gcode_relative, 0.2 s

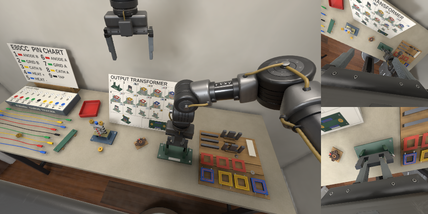R 456 3 141, 0 0 -100, 0 -100 0, 32. L 539 195 499, 0 0 -100, 24 -97 0, 110. Base. Camera 128 16 732, 65 13 -74, 20 -98 0

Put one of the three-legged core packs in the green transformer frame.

T1 G91 G1 X-0.8 Y0.7 Z-10.0 A0.0 B0.0 C0.0 S19.7
